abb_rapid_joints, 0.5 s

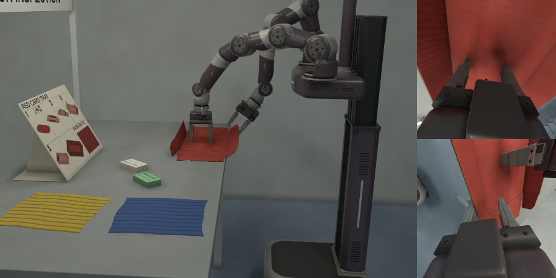R joints -28 17 90 73 -154 35 90, 389 -75 53, 58 3 -81, 81 4 58, 51. L joints -21 76 16 51 0 37 -65, 530 6 15, 0 0 -100, -100 -6 0, 70. Torso joints 788. Base. Camera 266 2084 580, 11 -96 -26, -99 -11 1
T_ROB_R: MoveAbsJ [-28.4,17.0,89.6,72.8,-153.8,35.1,89.5], vmax, fine, tool0;
T_ROB_R: g_MoveTo 51.1;
T_ROB_L: MoveAbsJ [-21.2,75.6,16.2,50.6,0.2,37.5,-65.5], vmax, fine, tool0;
T_ROB_L: g_MoveTo 70.4;
Set_torso [787.9];
Set_base [0.0,0.0,0.0];

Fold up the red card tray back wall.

T_ROB_R: MoveAbsJ [-25.4,14.2,84.6,74.6,-153.1,28.8,85.1], vmax, fine, tool0;
T_ROB_R: g_MoveTo 50.4;
T_ROB_L: MoveAbsJ [-21.2,76.4,16.5,50.4,-0.2,36.2,-65.4], vmax, fine, tool0;
Set_base [-0.1,0.0,0.0];
